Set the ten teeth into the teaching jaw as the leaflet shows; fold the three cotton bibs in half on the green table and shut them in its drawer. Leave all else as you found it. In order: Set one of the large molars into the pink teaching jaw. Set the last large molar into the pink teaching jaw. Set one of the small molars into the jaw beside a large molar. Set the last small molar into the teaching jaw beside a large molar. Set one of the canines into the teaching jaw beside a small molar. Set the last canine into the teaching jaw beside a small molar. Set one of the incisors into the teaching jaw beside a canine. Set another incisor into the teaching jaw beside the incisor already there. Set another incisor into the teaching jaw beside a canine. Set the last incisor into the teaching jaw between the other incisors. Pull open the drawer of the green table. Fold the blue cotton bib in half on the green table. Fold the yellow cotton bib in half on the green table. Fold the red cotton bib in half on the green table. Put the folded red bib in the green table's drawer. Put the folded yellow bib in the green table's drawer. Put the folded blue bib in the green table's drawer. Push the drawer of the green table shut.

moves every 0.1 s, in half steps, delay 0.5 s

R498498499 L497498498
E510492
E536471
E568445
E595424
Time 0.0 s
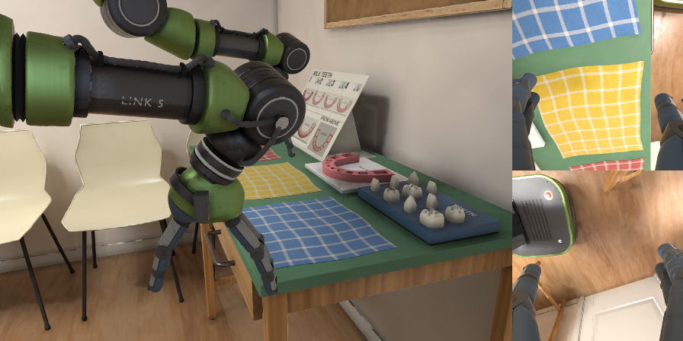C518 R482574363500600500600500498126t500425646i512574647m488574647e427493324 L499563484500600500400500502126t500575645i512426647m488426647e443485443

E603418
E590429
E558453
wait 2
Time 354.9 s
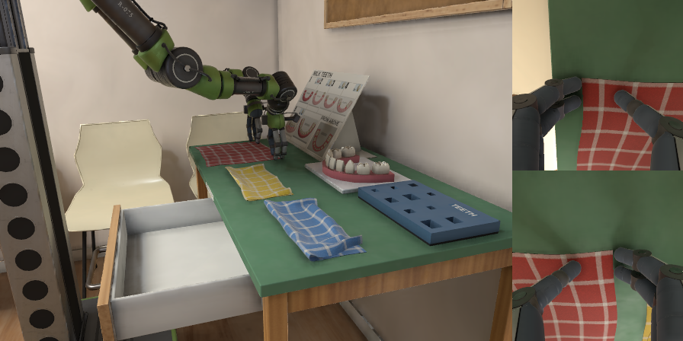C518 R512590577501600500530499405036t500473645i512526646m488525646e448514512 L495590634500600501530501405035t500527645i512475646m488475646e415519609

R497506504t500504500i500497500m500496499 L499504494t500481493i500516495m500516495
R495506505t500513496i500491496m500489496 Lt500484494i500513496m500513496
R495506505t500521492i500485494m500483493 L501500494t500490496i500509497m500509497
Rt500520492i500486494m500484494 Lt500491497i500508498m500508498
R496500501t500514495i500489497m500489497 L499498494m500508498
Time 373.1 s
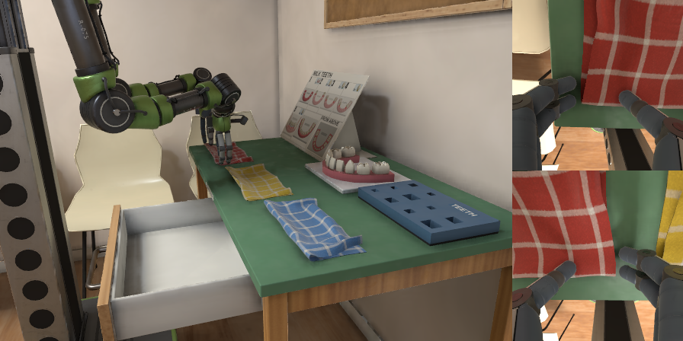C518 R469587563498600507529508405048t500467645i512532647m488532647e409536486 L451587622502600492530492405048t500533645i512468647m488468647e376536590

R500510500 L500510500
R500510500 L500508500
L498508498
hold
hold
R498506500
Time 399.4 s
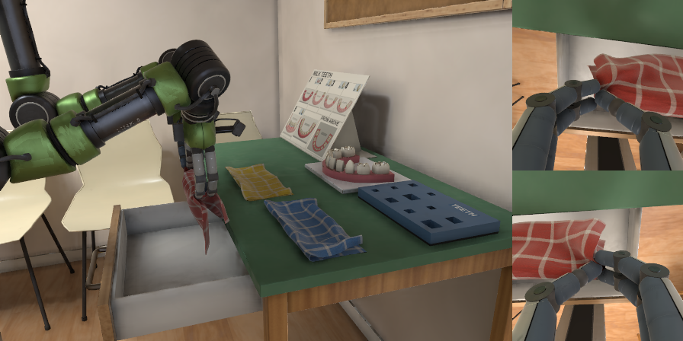C518 R472569430501600501530500405000t500496641i512506644m488506644e399537383 L455571487501600500530500405000t500506642i512494644m488493645e367537488

R498538498 L502538500
R493538495 L498536498
R487536494 L494536497
R479530493 L487534494
R473526492 L479530493
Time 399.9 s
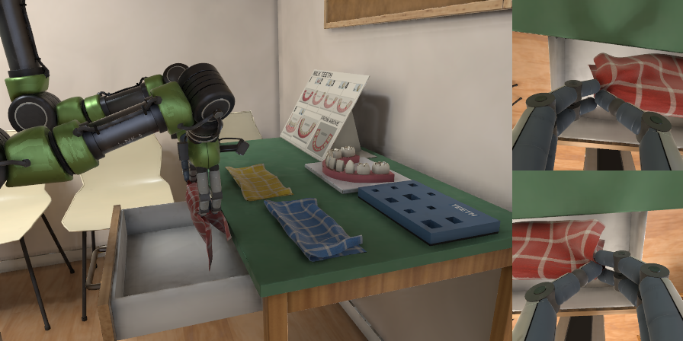C518 R473578430500600500530500405000t500496641i512506644m488506644e398537383 L456580487500600500530500405000t500506642i512494644m488493645e367537488

R467522489 L473526492
R465522489 L467522491
R465520489 L467518489
R467522489 L465518489
R467522489 L467520489
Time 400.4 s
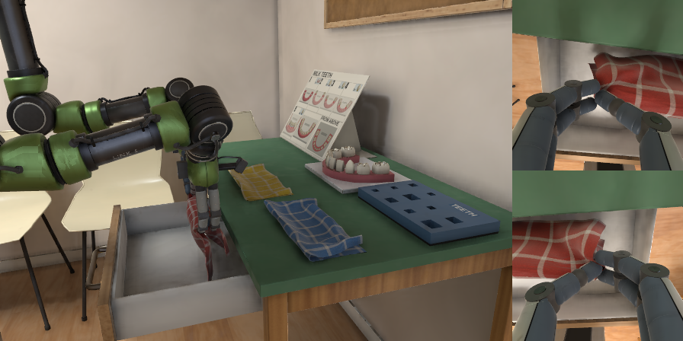C518 R471586429500600500530500405000t500496641i512506644m488506644e396537382 L456589487500600500530500405000t500506642i512494644m488493645e366537488

R469524491 L467520491
R469526491 L467520491
R471528492 L469522491
R473530492 L469524489
R473530492 L471526492
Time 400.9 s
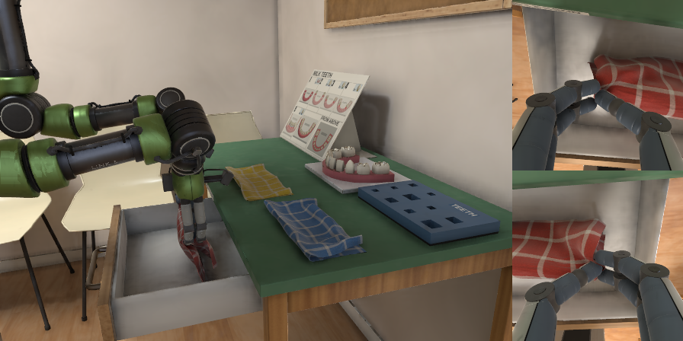C518 R464591427500600500530500405000t500496641i512506644m488506644e389537379 L450594485500600500530500405000t500506642i512494644m488493645e359537487

R475530492 L471528492
R475530492 L473528492
R475532492 L473528492
R475532492 L473528492
R473532492 L473528492
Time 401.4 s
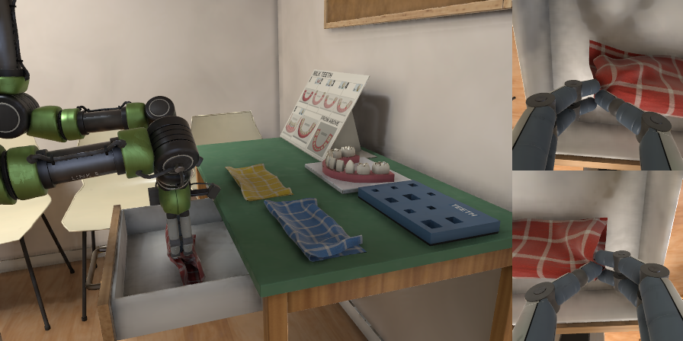C518 R458597425500600500530500405000t500496641i512506644m488506644e383536377 L443599483500600500530500405000t500506642i512494644m488493645e352537486

R475530492 L471528492
R475530492 L473526492
R475530492 L473526492
R477528493 L475524492
R480524495 L479522495
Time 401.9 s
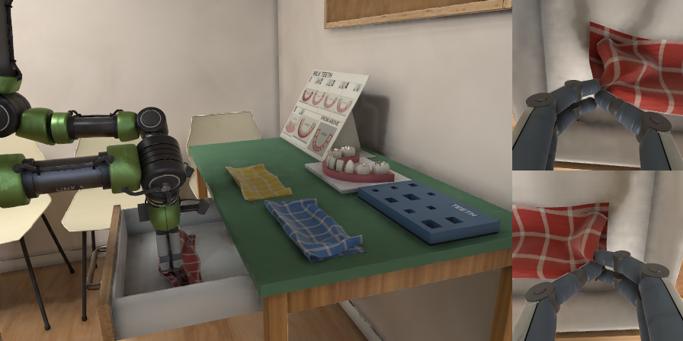C518 R453604423500600500530500405000t500496641i512506644m488506644e378536375 L437605481500600500530500405000t500506642i512494644m488493645e347536485

R486518496 L484516496
R488512496 L488512498
hold
L496502499
hold
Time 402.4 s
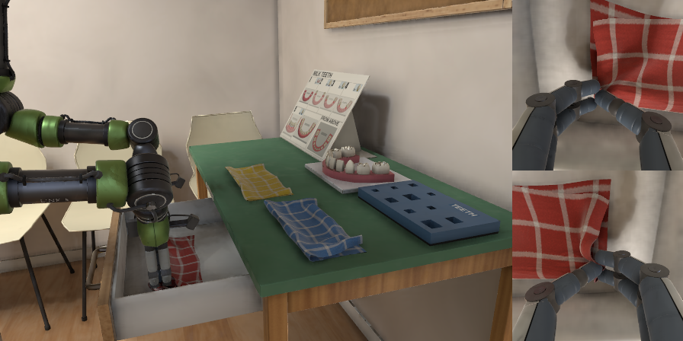C518 R448611422500600500530500405000t500496641i512506644m488506644e375535374 L432611479500600500530500405000t500505642i512494644m488493645e343535485

hold
R500504500 L500504500
R502508500 L500508500
R502510500 L502510500
R502510500 L502510500
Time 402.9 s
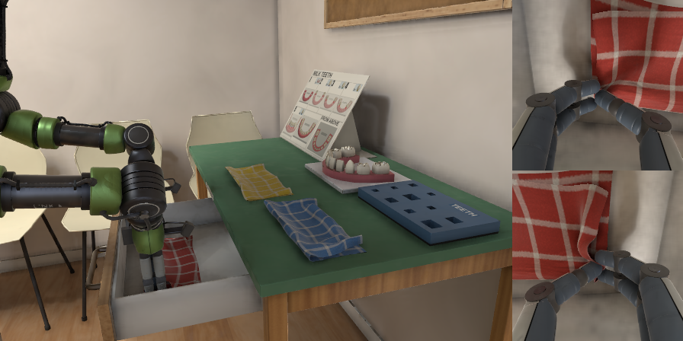C518 R445614421500600500530500405000t500496641i512506644m488506644e373534373 L429614479500600500530500405000t500505642i512494644m488493645e341534485

R502510500 L502510500
R502510500 L502510500
hold
R500504500
hold
hold
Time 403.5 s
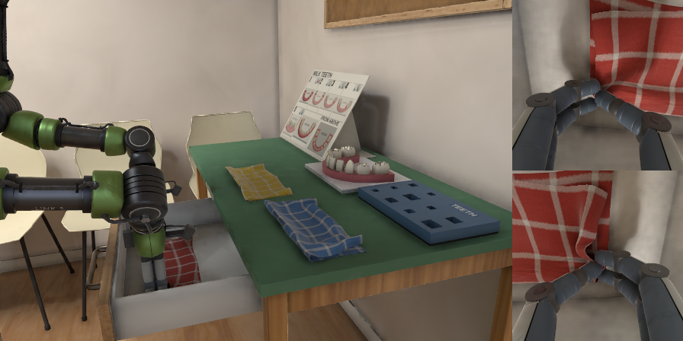C518 R446616421500600500530500405000t500496641i512506644m488506644e374535373 L429616479500600500530500405000t500505642i512494644m488493645e342535485

hold
hold
hold
L500502502
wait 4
Rt500507497i500494498m500494497 Lt500492496i500507497m500508496
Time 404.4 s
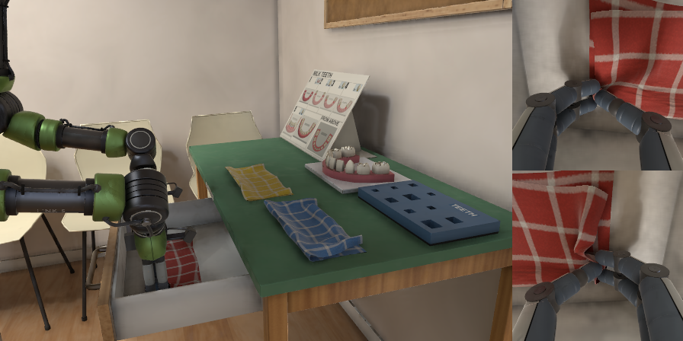C518 R446617421500600500530500405000t500496641i512506644m488506644e375535374 L430617479500600500530500405000t500505642i512494644m488493645e343535485

Rt500496502i500503501m500503500 Lt500503501i500498501m500499500
Rt500488504i500509502m500509502 Lt500510503i500491502m500493501
Rt500487504i500510502m500510502 Lt500511504i500490502m500492502
Rt500488503i500509502m500508502 Lt500511504i500491502m500492502
Ri500504501m500504501 Lt500505501i500496501m500496501
Rt500496501i500501500m500501500 Lt500502500i500499500m500499500
Rt500494501i500503500m500504500 Lt500505500i500497500m500496500
R500500498t500494501 L498500502t500505500i500496500
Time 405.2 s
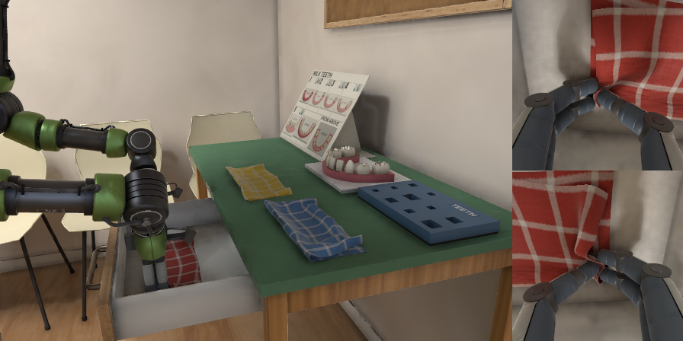C518 R446617421500600500530500405003t500490644i512510645m488510645e375535374 L430617479500600500530500405004t500511643i512490646m488489645e343535485

R501500496t500493500i500504500m500505500 L497500504t500506500i500496500m500496500
R501500494t500492500i500505500m500505500 L497498508t500508500i500495500m500495500
R501498492t500493500m500504500 L497498508t500507500i500496500
R501498492t500492500i500506500m500505500 L497498508t500509500i500494500m500494500
R501496492t500494500i500505500m500504500 L497498506t500503500
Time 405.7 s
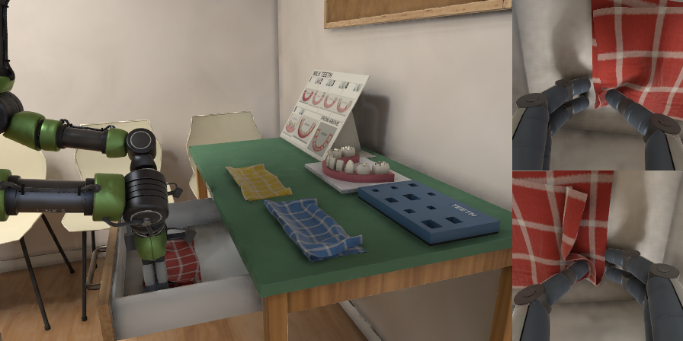C518 R446617421500600500530500405020t500480646i512517646m488517647e375535374 L430617479500600500530500405019t500519645i512483647m488483647e343535485

R501494494 L497494504t500500501
R500488498t500499500m500503500 L498488502t500498500i500498500m500498500
R498480500t500503500i500501500 L500478502
R498470500t500504500m500501500 L498470500i500499500
R498458500 L498458500
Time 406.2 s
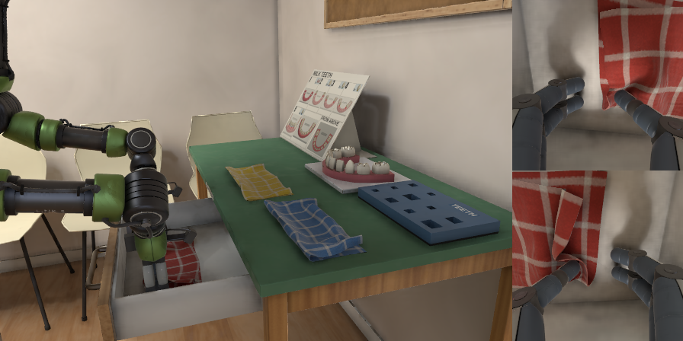C518 R446617420500600500530500405037t500470646i512524647m488524647e375535374 L429617480500600500530500405036t500529645i512476647m488476647e343535485

R498446500i500501500 L498448500t500501500i500499500m500499500
R500436500 L500436500
R500432500 L500430500
R500432500 L500430498
R498436500i500501500m500501500 L498436498i500499500m500499500
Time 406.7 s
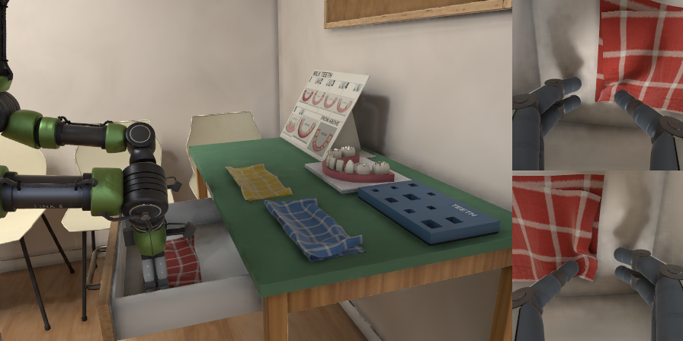C518 R447614419501600500530500405040t500470646i512526647m488527647e374535374 L429614481500600500530500405037t500528645i512474647m488474647e342535484

R498446500 L498448500
R500458500 L498460500
R500476500 L500476500
hold
L500496500
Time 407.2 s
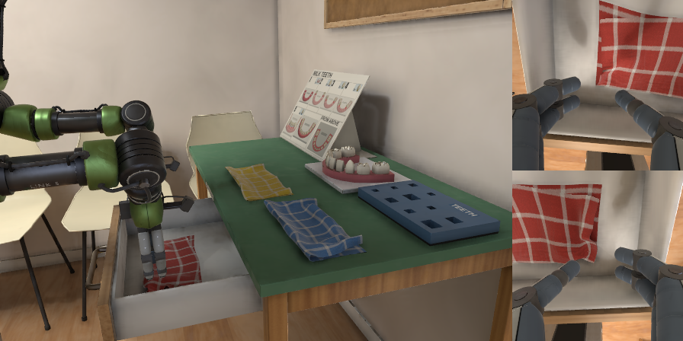C518 R447599419501600500530500405039t500471646i512527647m488527647e371534373 L429599481500600500530500405039t500529645i512473647m488473647e339534484

hold
hold
hold
hold
hold
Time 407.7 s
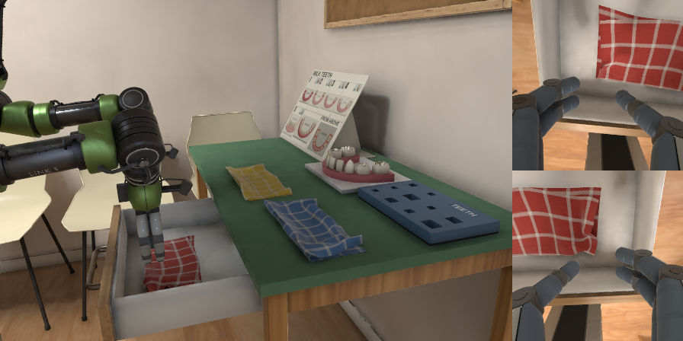C518 R447592419501600500530500405039t500471646i512528647m488528647e371534373 L429592481500600500530500405039t500529645i512472647m488472647e339534484

hold
R501490504t500502500i500499500m500498500 L501490504t500498500i500502500m500502500
R505478509t500507498i500495499m500495499 L505478509t500493499i500506499m500506499
R510462516t500503499i500498499m500498499 L508462515t500497499i500503499m500503499
R515452522502500502500t500507498i500494499m500495499 L513452522t500492498i500507499m500507499
R527448538t500498501i500500501m500500501 L525448538t500502501i500499501m500499501
R539450552m500501501 L539452552498500500500m500499501
R549462566 L551464566
R556474571502500500500 L558476571498500498500i500499500
R558484573 L560484573m500499500
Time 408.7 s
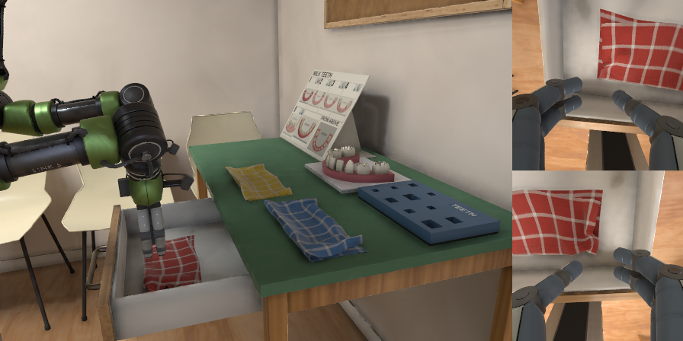C518 R447589421501600500530500405032t500476645i512525646m488525646e372534373 L430589482500600500530500405031t500524645i512476646m488476646e340534483

R560488573 L558488573
R558490573502500500500 L558490575500500498500
R558490575504500501500 L558490575499500496500
R558492573 L560492575
R558494575 L560494573
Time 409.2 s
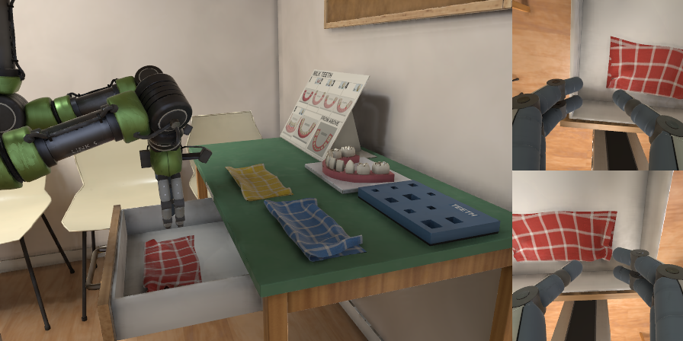C518 R455580431499600500530501405033t500474646i512525647m488525647e385537377 L437580492501600499530499405033t500526646i512475647m488476647e352536484

R558496573 L558496575500500498500
R556498575504500501500 L558498575
R556502575 L556504577498500500500
R554508577 L554508577
R554512577 L552512576
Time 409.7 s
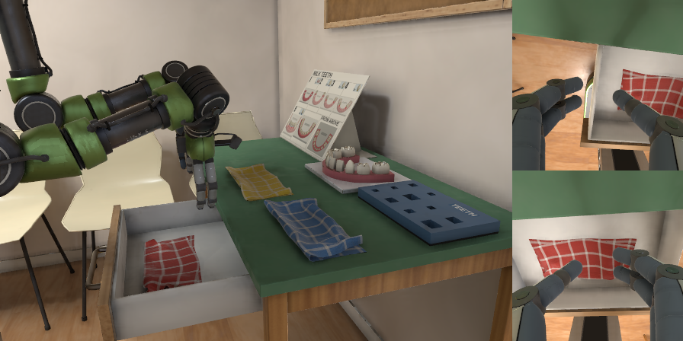C518 R470578449499600502530502405034t500474646i512525647m488525647e403537387 L452578510503600498530497405034t500526646i512475647m488475647e369537490

R552516574502500498500 L550516576500500502500
R545514567504500499500 L545516567
R536514556 L538514558498500502500
R528510543 L528508543
R520506529 L520506531
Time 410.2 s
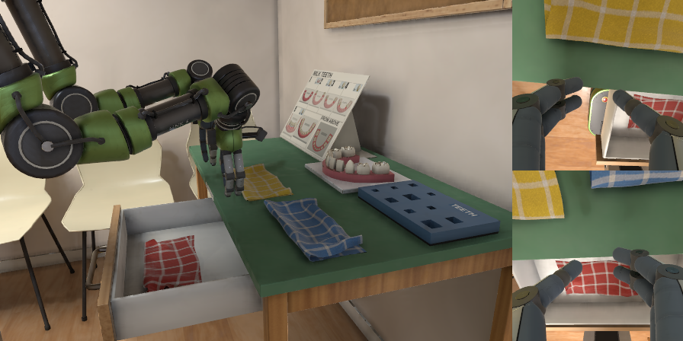C518 R483578466498600503530504405034t500474646i512525647m488525647e418533398 L465578527503600496530495405034t500526646i512475647m488475647e385534501

R510502516 L512502516
R503500507
hold
hold
hold
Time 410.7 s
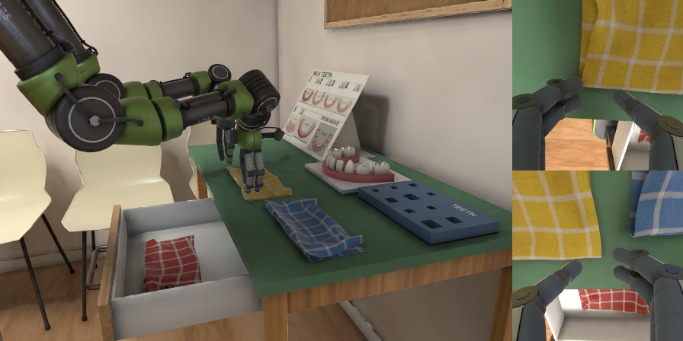C518 R493582480498600505530505405034t500474646i512525647m488525647e430526408 L475582542501600494530494405034t500526646i512475647m488475647e398528512

hold
hold
R499498496
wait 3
R500502498 L498500498
R500506498 L498504498502500500500
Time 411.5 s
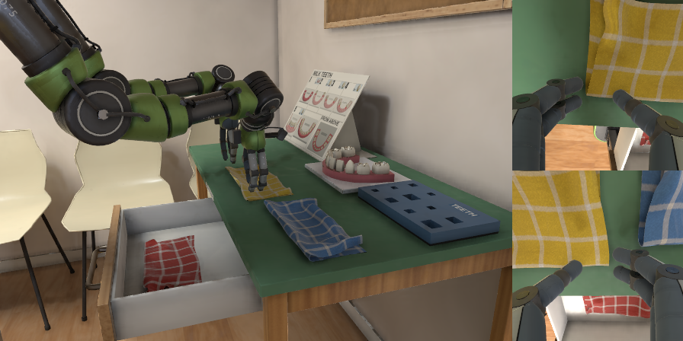C518 R494582483498600505530505405034t500474646i512525647m488525647e432525410 L477583544502600495530494405034t500526646i512475647m488475647e400526513

R500510498498500500500 L500510498
R500514500 L500514498504498501500
R500516500 L500516500
R502518500498502498500 L500516500504500501500
R500514500 L500512498
R500510500498500500500 L500508498502500500500
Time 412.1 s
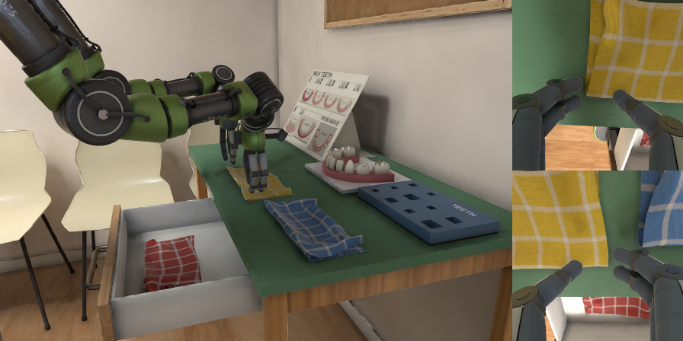C518 R494583483498600505530505405034t500474646i512525647m488525647e432525410 L477583544502600495530495405034t500526646i512475647m488475647e400526513

R500506500498500500500
R500502498
hold
L498498498
hold
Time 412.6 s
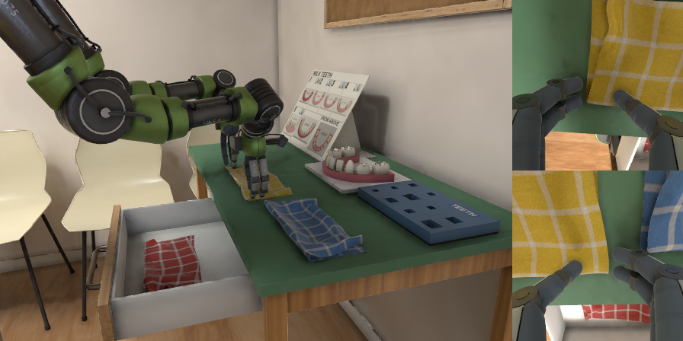C518 R495587483499600503529503404034t500474646i512525647m488525647e432525411 L477587545501600497530497405034t500526646i512475647m488475647e400526513

L498500498
R498502498 L498502498
R498506498 L498506498
R498508498 L500508498
R498508498 L500510498
R498508498 L500510498
R498508498 L498510498
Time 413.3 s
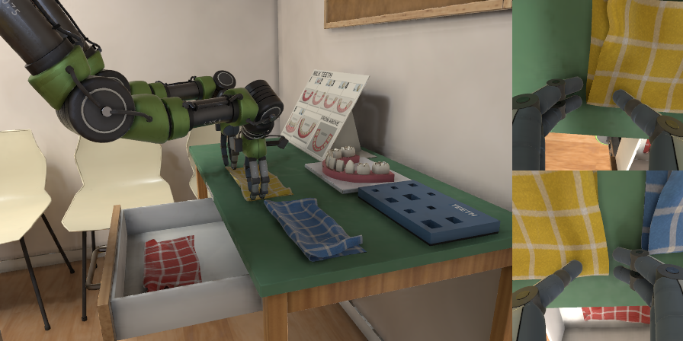C518 R495588483499600502529503404034t500474646i512525647m488525647e432524411 L477587545501600497530497405034t500526646i512475647m488475647e400526513

hold
Li500499500
R500502500
hold
hold
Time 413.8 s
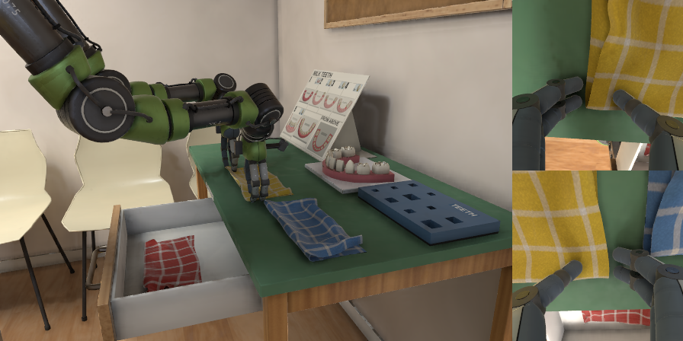C518 R495589483499600502529503404034t500474646i512525647m488525647e433524411 L477589545501600497530497405034t500526646i512475647m488475647e400526513

R498502498
Rt500501500i500499500m500499500 Lt500499499
R498502500t500504499i500496499m500496499 Lt500495499i500503500m500503500
Rt500508497i500493498m500493498 L499504496t500491498i500506499m500506499
R498502502t500515495i500488497m500488497 Lt500486495i500511497m500511497
R498500502t500514495i500489497m500489497 L499504492t500485495i500513497m500513497
Rt500518493i500486496m500486496 L499502492t500484494i500513496m500516496
R498498498t500517493i500488496m500489496 L499500494t500485494i500510497m500512497
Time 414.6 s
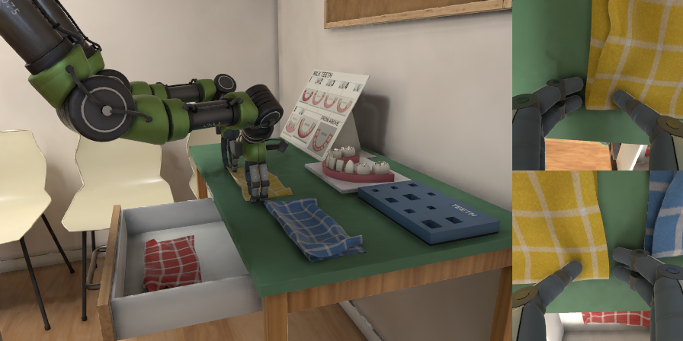C518 R495590483499600502529503404034t500474646i512525647m488525647e433524412 L477590545501600498530498405033t500526645i512476646m488475646e401526513

R498500498m500491497 Lt500485494i500509497m500510497
Rt500511497i500494499m500494499 L499498496t500488496i500507498m500508498
R498500500t500507498m500495499 Lt500493499m500506499
R498500500t500508498m500494499 L501498496t500492498i500505499m500507498
R498500502t500508497i500495499m500493498 L501498496m500507498
